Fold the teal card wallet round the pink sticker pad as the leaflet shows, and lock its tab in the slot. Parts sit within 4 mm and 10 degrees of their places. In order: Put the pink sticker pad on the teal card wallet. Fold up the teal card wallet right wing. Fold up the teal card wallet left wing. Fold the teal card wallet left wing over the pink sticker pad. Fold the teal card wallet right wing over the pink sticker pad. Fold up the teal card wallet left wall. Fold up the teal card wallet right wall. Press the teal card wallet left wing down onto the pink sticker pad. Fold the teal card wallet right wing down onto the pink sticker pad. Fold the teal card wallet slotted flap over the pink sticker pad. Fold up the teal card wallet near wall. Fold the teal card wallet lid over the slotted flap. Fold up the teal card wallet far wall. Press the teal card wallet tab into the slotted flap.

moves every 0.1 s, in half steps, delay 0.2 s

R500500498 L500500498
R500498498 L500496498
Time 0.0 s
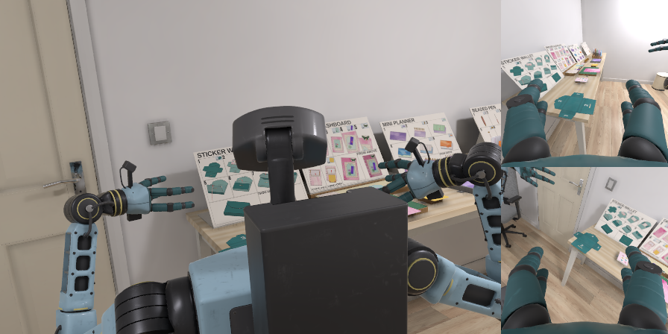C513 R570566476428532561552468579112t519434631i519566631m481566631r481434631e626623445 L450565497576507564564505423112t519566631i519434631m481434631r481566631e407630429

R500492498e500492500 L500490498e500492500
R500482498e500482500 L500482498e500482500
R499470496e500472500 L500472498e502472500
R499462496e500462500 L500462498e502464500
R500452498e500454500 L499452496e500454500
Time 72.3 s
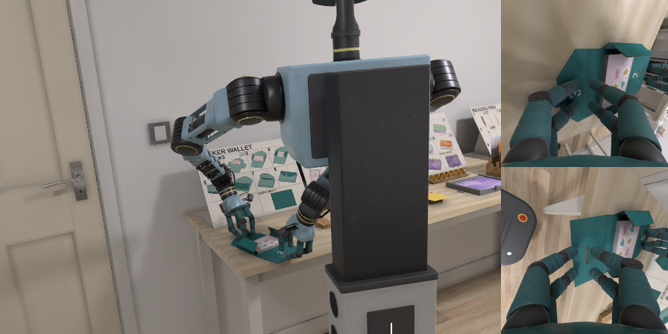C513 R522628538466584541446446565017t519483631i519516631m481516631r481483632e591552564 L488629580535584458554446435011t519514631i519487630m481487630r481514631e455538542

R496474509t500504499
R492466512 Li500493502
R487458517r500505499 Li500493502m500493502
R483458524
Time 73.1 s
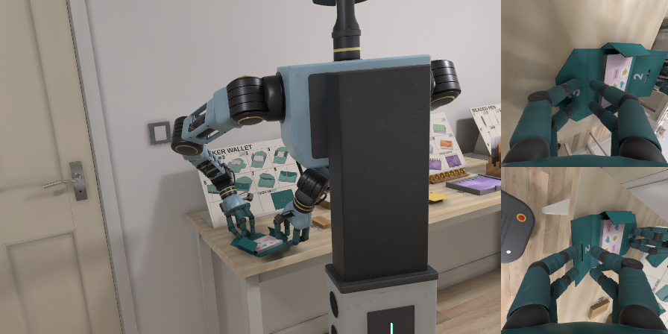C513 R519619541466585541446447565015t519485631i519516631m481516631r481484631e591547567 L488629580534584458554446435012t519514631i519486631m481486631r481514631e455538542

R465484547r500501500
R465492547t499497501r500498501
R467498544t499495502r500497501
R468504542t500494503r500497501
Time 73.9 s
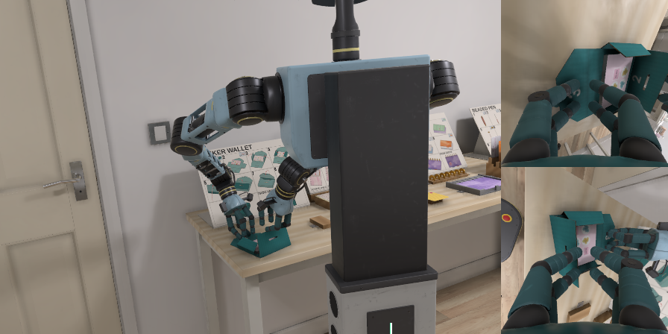C513 R508613555466584542447446565010t518489630i519516631m481516631r481485631e589543569 L488629580535584458554446435012t519514631i519486631m481486631r481514631e455538542

R484536522t500491502 Lm500492502
R489532515t500490502 Lm500492503
R492520510
R500500500t500498501 Li500492503
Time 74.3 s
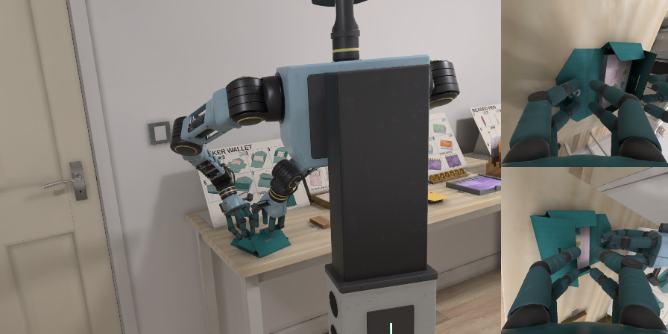C513 R504618560466584542447446565016t518484631i519516631m481516631r481485631e587544567 L488629580534584458554446435012t519514631i519486631m481486631r481514631e455538542

R508476492t500499501
R520458479t500501500
R530450467t500502500
R541454452t500504499
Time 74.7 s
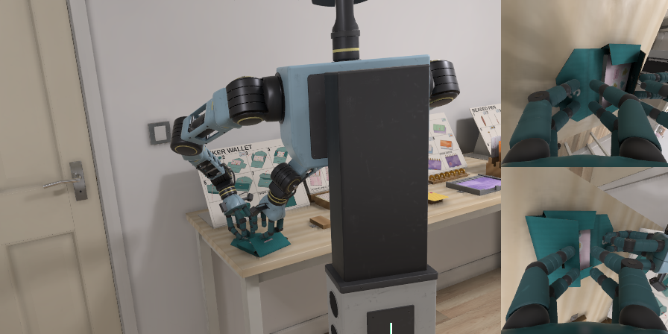C513 R503619561466584542446446565021t518479633i519516631m481516631r481485631e587544567 L488629580534584458554446435012t519514631i519486631m481486631r481514631e455538542

R550466440t500504499e518500508 Li500491502
R557484432500500498500 Lm500491502
R559500426495500497500
R560520428492502493500
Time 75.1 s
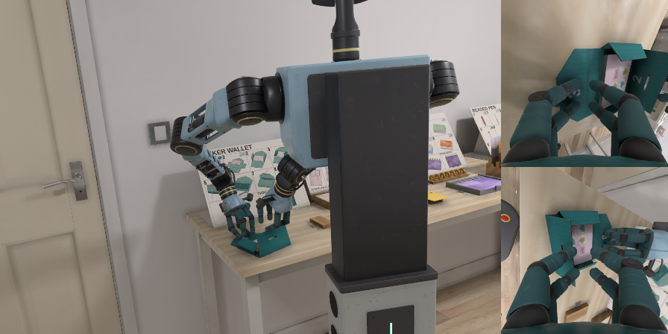C513 R509611554465584542447446565017t518483632i519516631m481516631r481485631e589541570 L488629580535584458554446435012t519514631i519486631m481486631r481514631e455538542

R556540430492502492500
R545546445492500492500
R527532465495500495500 Li500491503
hold
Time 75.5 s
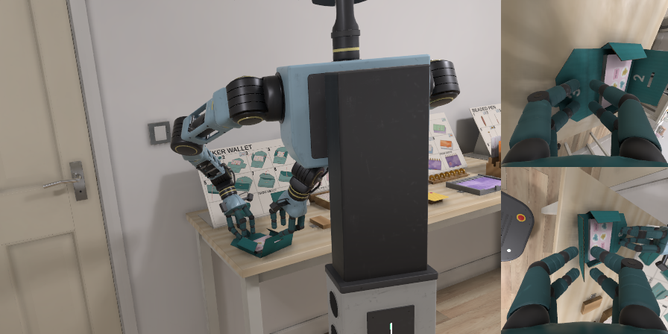C513 R519613542467586539446449567016t518484631i519516631m481516631r481485631e591545569 L488629580535584458554446435012t519514631i519486631m481486631r481514631e455538542

hold
R502500500
hold
hold
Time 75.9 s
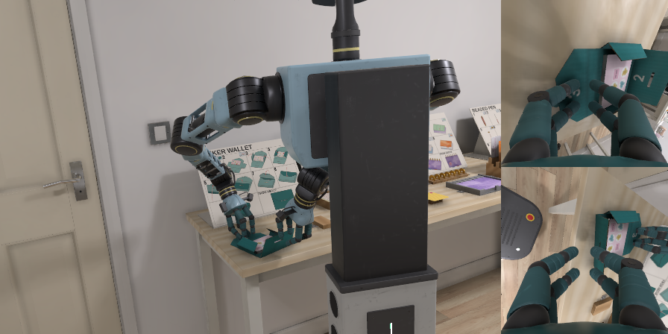C513 R522617538469588537445452568016t518484631i519516631m481516631r481485631e591547568 L488629580535584458554446435012t519514631i519486631m481486631r481514631e455538542

hold
R500522502t500498500i500502500m500502500r500498500 Lm500491503
R499544504498500498500
R492556510t500499500
R487554517e499520488
R481538525503500503500e500516490
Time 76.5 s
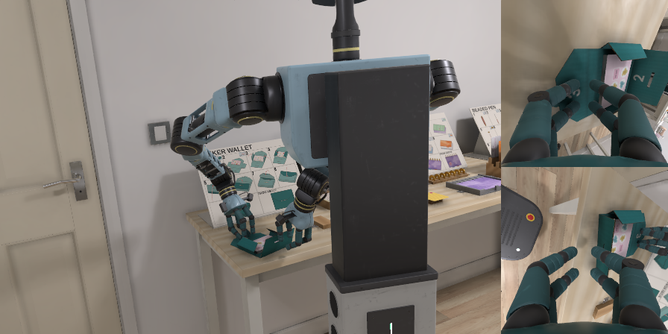C513 R522622538470588537444452568019t518482631i519517631m481517631r481483631e591548567 L488629580535584458554446435012t519514631i519486631m481486631r481514631e455538542

R476524532508500507500
R471510537510500510500
R469504537510498508500
R471502535508498507500
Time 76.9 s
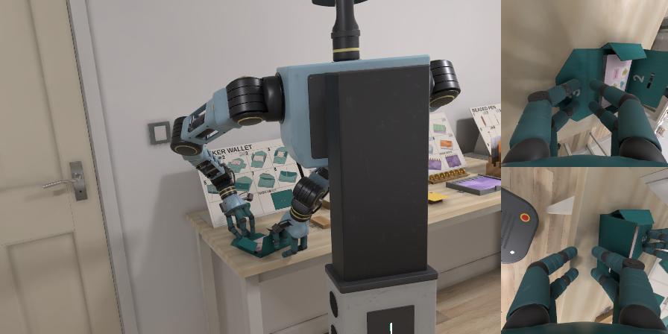C513 R518628543469587539445450567019t518483631i519518631m481517631r481483631e591551565 L488629580535584458554446435012t519514631i519486631m481486631r481514631e455538542

R474502532
R481502527
R486502519
R487502517i500502501
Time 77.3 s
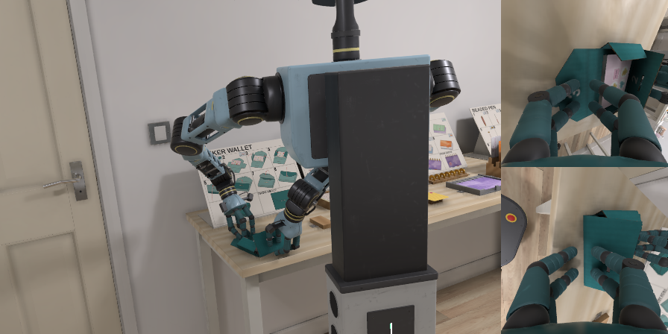C513 R513629549466584542446446565018t518483631i519517631m481516631r481483631e589550565 L488629580535584458554446435012t519514631i519486631m481486631r481514631e455538542

R487504517m500505502
R487502517i500507503m500508503
R491502514i500507502
R492502512i500507503m500508503 Lm500492502
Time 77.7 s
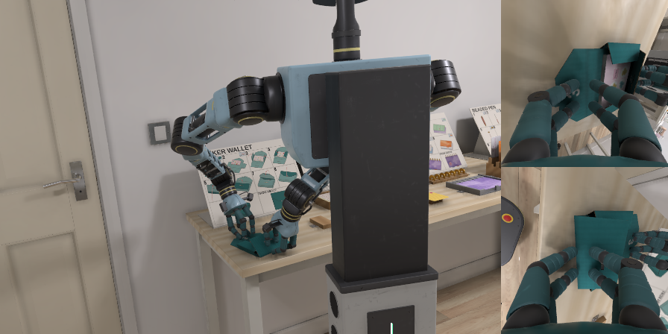C513 R511629551465584542447446565014t518483631i519514630m481513630r481483631e588550564 L488629580534584458554446435013t519514631i519485631m481485631r481514631e455538542

R494500510i500507502m500508502
R494498510i500507502m500509502 Li500492502
R496496509i500507502m500508502 Lm500493502
R496494509t500501499
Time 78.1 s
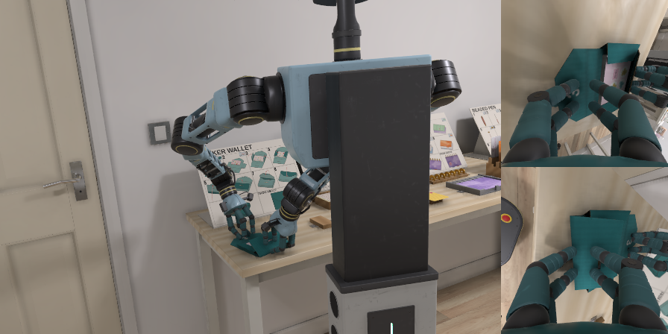C513 R510628552465584542446446564018t518482632i519516631m481516631r481482631e588549565 L488629580534584458554446435013t519514631i519485631m481485631r481514631e455538542

R495490507 Li500493502
R496488509r500504500 Lm500493502
R494488510i500498500m500499500r500504499
R492488512t500507498i500491497m500490497r500509497
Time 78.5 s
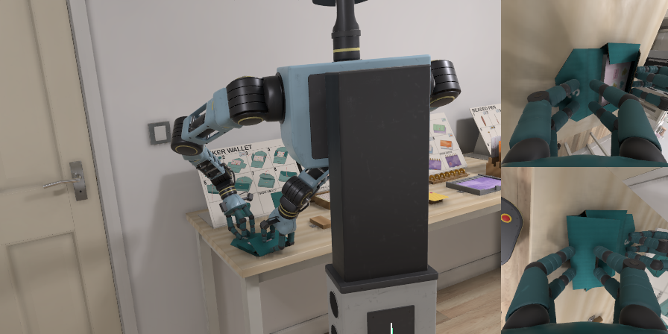C513 R510627553466584542446446565025t518479632i519521632m481522632r481479632e588548565 L488629580535584458554446435013t519514631i519485631m481485631r481514631e455538542

R490488512t500511496i500484494m500484494r500515495
R499488506503500503500t500513495i500482492m500481492r500519493
R511488495508500507500t500510497i500488495m500488495r500515495 Lm500494502
R526494486510500508500t500502499i500498499m500498499r500506498 Li500493502
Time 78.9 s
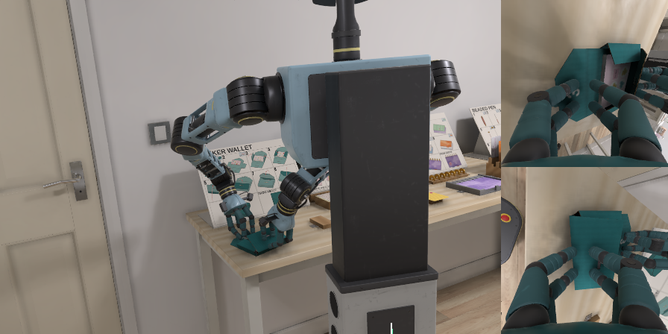C513 R509625554466584542446446565010t518485630i519511629m481512629r481485630e588547566 L488629580534584458554446435013t519514631i519485631m481485631r481514631e455538542

R535504482510500508500t500492504i500513505m500513505r500491504
R536516486508500507500
R529522494508500507500e506504501
R517524504m500507503r500496501e498496500
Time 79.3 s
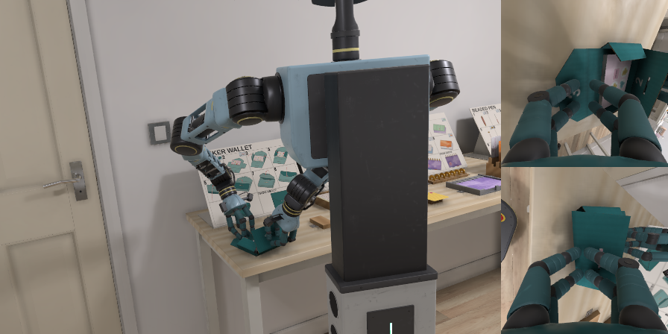C513 R512625553462580546449441562008t518486630i519510628m481511628r481488629e590547567 L488629580535584458554446435012t519514631i519486631m481486631r481514631e455538542

R507518513
R500512516
R494506518
R491498514m500504501
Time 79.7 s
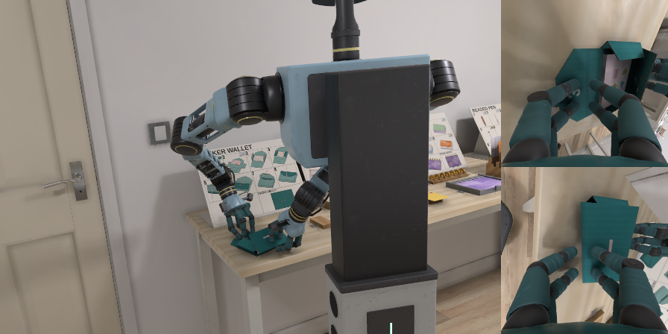C513 R515628553460578548450438560018t518483631i519517631m481517631r481482631e590548567 L488629580535584458554446435013t519514631i519485631m481486631r481514631e455538542

R492492510
R494490510m500502500
R494490510498500498500 Li500493503
R492496512495500497500m500499500 Lm500493503
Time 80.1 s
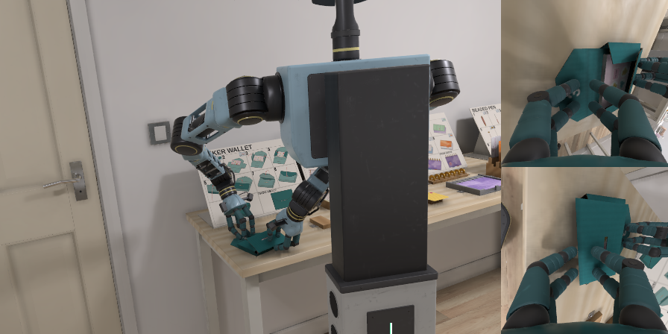C513 R513628556460578548450438561018t518482631i519517631m481520632r481482631e590547567 L488629580535584458554446435012t519514631i519486631m481486631r481514631e455538542

R492502512493500495500m500498500
R492506512490500492500t500501499m500497499
R492508510490500490500r500501500
R492508510488500490500
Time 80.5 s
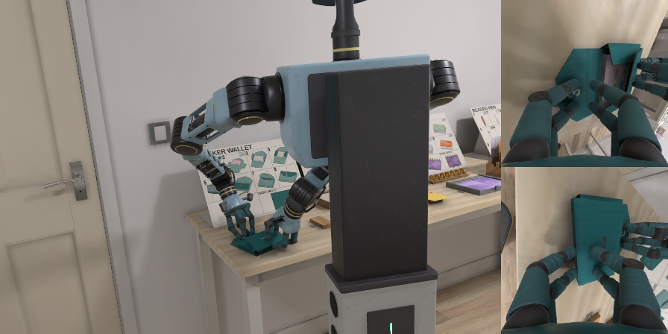C513 R512627557462581545449441562019t518482632i519517631m481520632r481482631e590546568 L488629580535584458554446435012t519514631i519486631m481486631r481514631e455538542

R493506508488500490500r500502500 Li500493502m500493502
R495504507t500501500
hold
hold
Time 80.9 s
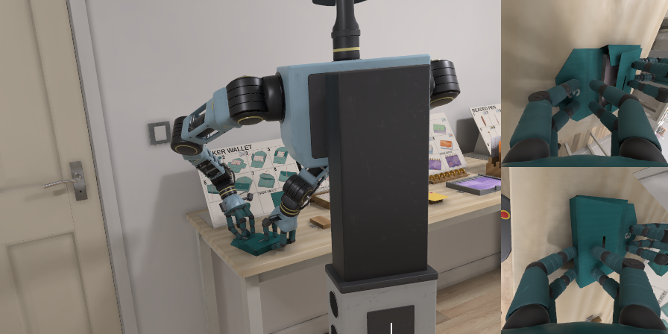C513 R511628558467586540445448566019t518482631i519517631m481518631r481482631e589545568 L488629580534584458554446435012t519514631i519486631m481486632r481514631e455538542

Rt500501500
Lm500492501
hold
Rr500502499
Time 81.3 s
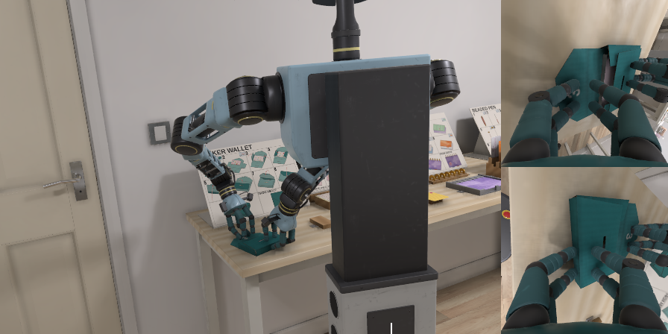C513 R511628559468586539445450567019t518482631i519517631m481518631r481482631e588544568 L488629580534584458554446435012t519514631i519486631m481486632r481514631e455538542

L501506496500498500500t500502500i500491502m500491502r500502500
L499498496500490500500m500491502
Rt500501501r500502500 L496490499498480500500t500501500i500490501
Rr500502500 L491484504498470500500
L485482507500462500500
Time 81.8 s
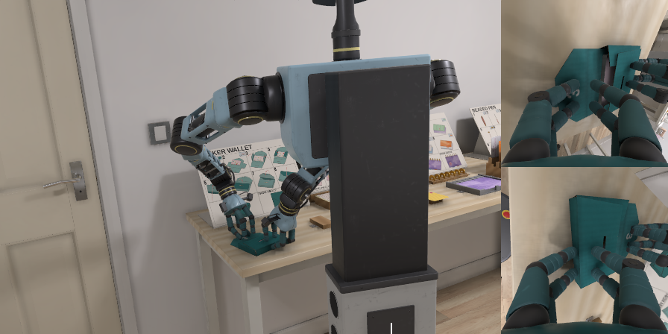C513 R511629559468586539445450567019t518482631i519517631m481518631r481482631e588544568 L488629580535584459555446436014t519516631i519485631m481484631r481515631e455538542

Rr500500501 L482486512500460500500i500498500m500498500
Rr500499500 L479490517500458500500i500505499m500505499
Rr500499500 L476496520500458500500i500507499m500506499
L476500520500460500500m500506499
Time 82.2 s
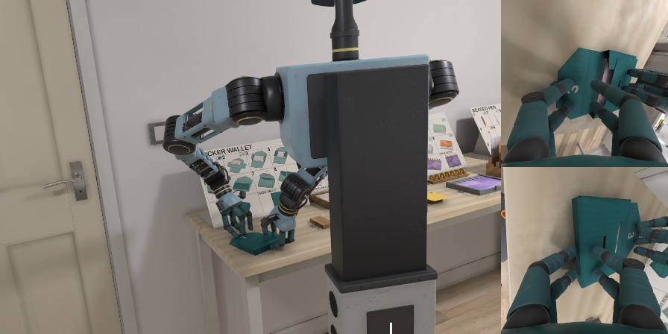C513 R511629559468586539445449567018t518483632i519518631m481518631r481484631e588544568 L485627581542584466566446448023t519516631i519477632m481477633r481516631e450536538

Rt500500499 L477500517500464500500
Rt500499499 L483500514500472500500
hold
Ri500500501m500500501 L497498503502492500500
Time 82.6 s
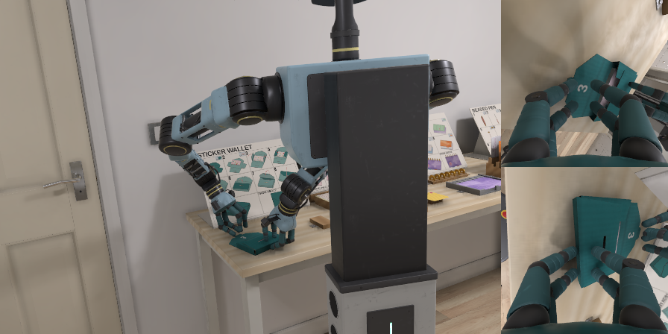C513 R511629559468586539445449567018t518483632i519517631m481518631r481483631e588544568 L481626585549584477576446465017t519516631i519483631m481483632r481516631e448536535

hold
hold
hold
L502506498496498501500
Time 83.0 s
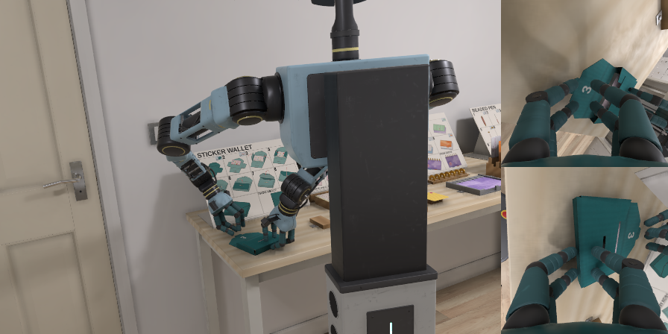C513 R511629559468586539445449567019t518482631i519517631m481518631r481483631e588544568 L480626586551584481579446471016t519516631i519483631m481484631r481516631e447536534

L502512498493498504500
L502516498
Rm500500499 L503514495
Ri500501499 L508508490500500500500e501498504
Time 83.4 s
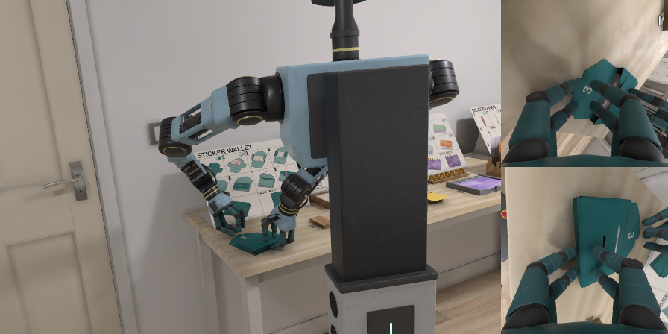C513 R511629559468586539445449566019t518482631i519517632m481518632r481483631e588544568 L480628586551584479579445473016t519516631i519483631m481484631r481516631e448537535

L511504485
L515502482502500500500
L517500482
L515500482502500500500
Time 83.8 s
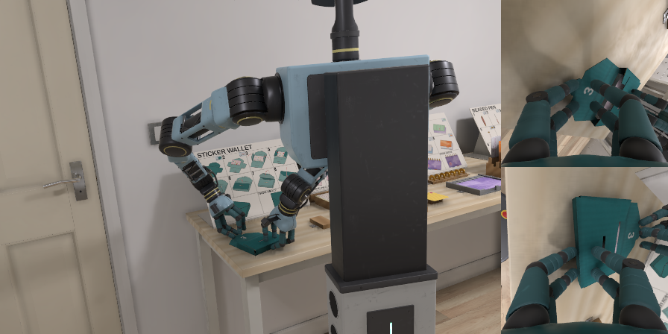C513 R511629559468586539445449566020t518482631i519518631m481517631r481483631e588545568 L481629585550584479580446473015t519516631i519484631m481485631r481516631e449537535

Rt500501500 L511500485503500497500m500499500
Ri500499500 L509500486513500493500i500502500
Rt500502500 L507498484523500491500i500503500
L507496484527500490500i500505500
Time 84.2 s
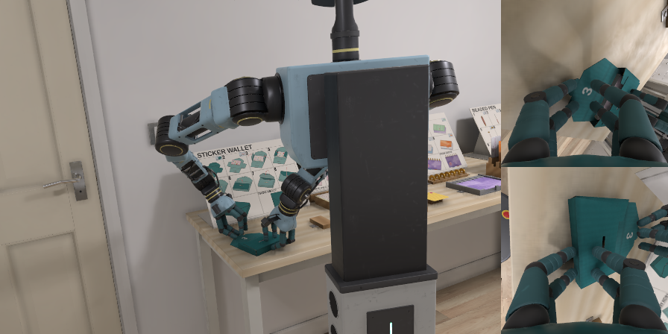C513 R511629559468586539445450567021t518481631i519518631m481518631r481481631e589544568 L482629584551584482579446472018t519516631i519481631m481484631r481516631e447536533

Rt500503500r500502500 L507496484525502491500
L508496488521502491500i500508498
R500500502 L506496490515502493500i500511497
Rt500503500 L507492492503500495500i500513497
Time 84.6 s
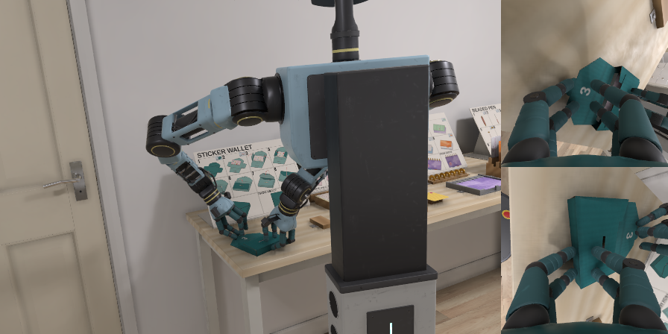C513 R511629559468586539445450567020t518481631i519518631m481518631r481481631e589544568 L482628582555584494577447464022t519516631i519477633m481485631r481516631e442535526

Rt500504500r500503500 L503488497494500499500i500514496
L499486506482500504500i500515496
L493490516477500507500i500512496
Rt500501499r500500499 L485494526473500510500i500499500
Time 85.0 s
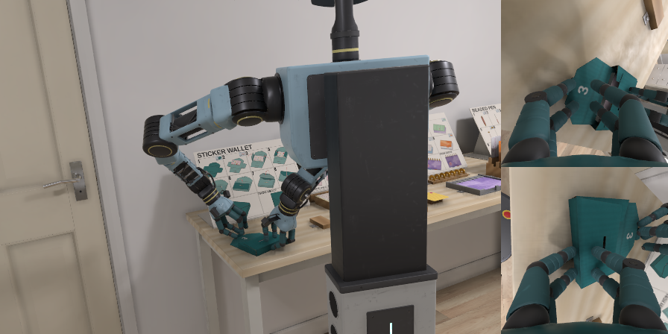C513 R511629559468586539445450566018t518483632i519518631m481518631r481483631e589544568 L483627582556583496576447463015t519516631i519484631m481484631r481516631e441534524

Rm500500501r500499500 L484500528475500509500i500495501
Ri500500501 L490502519483500506500i500494502
Rt501500499r500499500 L496500509491500504500
hold
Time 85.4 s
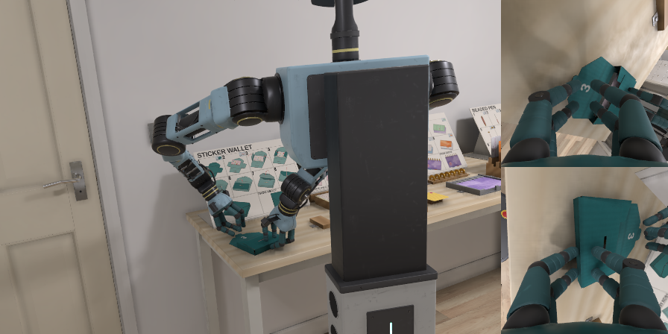C513 R511629559468586539445449567017t518484631i519518631m481518631r481483631e589545568 L480626586552584484578445471012t519516631i519487630m481484631r481516631e445535531

Rt500499500
Rt500498501
Ri500500499
L504502499498502500500
Rm500500499 L504508501495502503500
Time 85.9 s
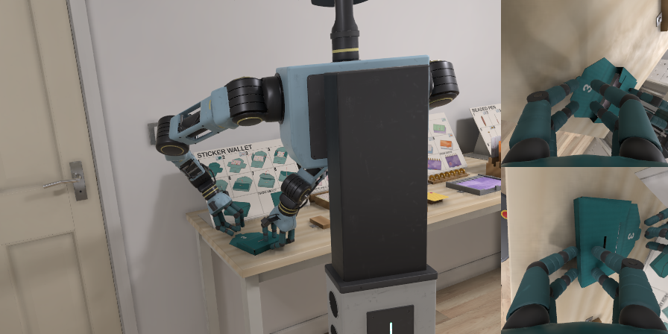C513 R511629559468586539445449566018t519483631i519518632m481518632r481483631e588545568 L479627586551584482579445472015t519516631i519485631m481484631r481516631e447536534

L506512501
L507512496502502500500
L508508492507502496500
L508502488509500496500
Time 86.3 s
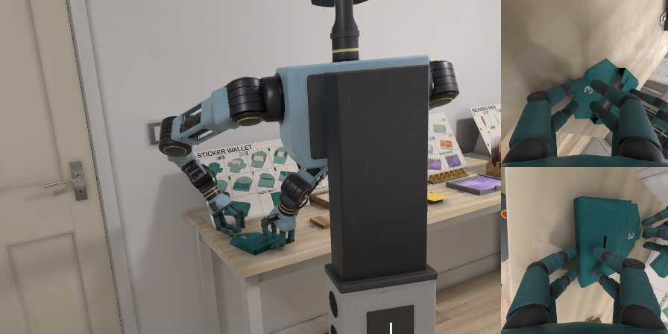C513 R511629559468586539445449567019t519483631i519518631m481518631r481483631e588545568 L480628587550584479579446473015t519516631i519485631m481484631r481516631e448537535

L508498488512500497500
Ri500500501m500499501 L506496489515500495500
L506496490519500494500
L504496491521500491500
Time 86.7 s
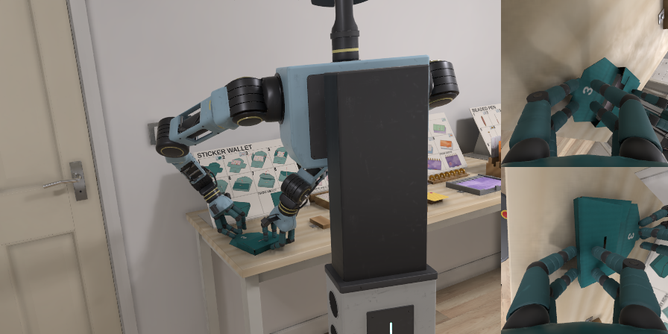C513 R511629559468586539445449566019t519483631i519518631m481518631r481483631e588545568 L481629585552584484578446469016t519516631i519484631m481484631r481516631e447537533

L506496489519500494500
L506496489517500494500m500499501
Rm500501500 L508498488511500495500i500502499
L510498488m500498501
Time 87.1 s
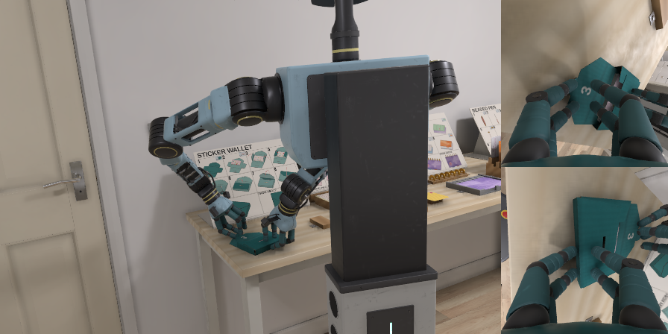C513 R511629559468586539445449566019t519483631i519518631m481517631r481483631e589544568 L481628584555583493576447463017t519516631i519482632m481485631r481516631e443536528

L512500489498500498500i500504498
Rt499500500 L512502489490500502500i500505498
Rm500501500 L512502491483500506500i500506498
Ri500500499 L510504492477500509500
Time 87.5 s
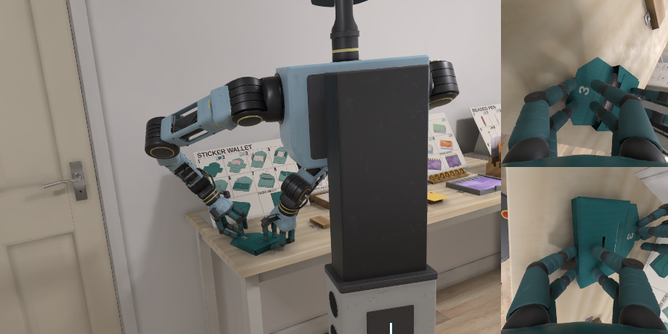C513 R511629559468586539445449567019t519482631i519518631m481517631r481482631e589544568 L482628583556583496575447462018t519516631i519481631m481485631r481516631e441536525

L509504496475500509500i500504499
L508504498475500509500
Rt500501499r500501500 L506502499479500507500i500502500
Lm500498501
